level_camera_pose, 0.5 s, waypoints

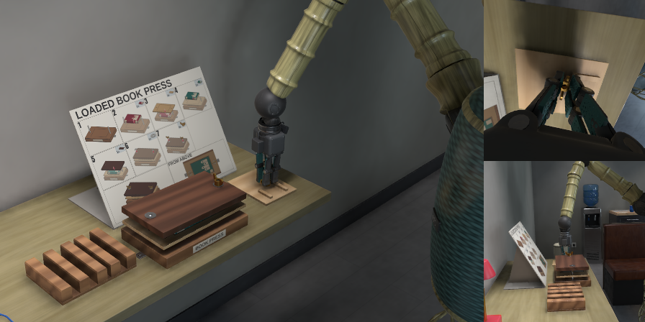R 101 1103 1900, 1 100 -1, 58 -1 -82, 14. Camera 1139, 1 49 87, 100 -3 0
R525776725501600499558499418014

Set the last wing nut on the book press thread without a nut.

R524768724501600500566500425000
